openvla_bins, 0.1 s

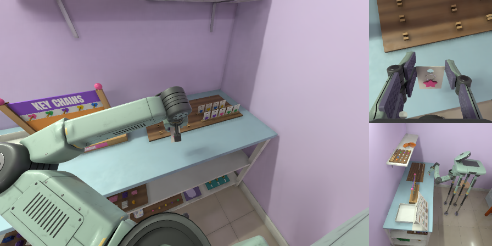R -44 14 560, -9 26 96, 99 -10 12, 45. Base. Head -21 42. Camera 545, 0 -75 -66

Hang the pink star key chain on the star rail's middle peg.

106 130 128 131 125 128 89 128 128 128 128 128
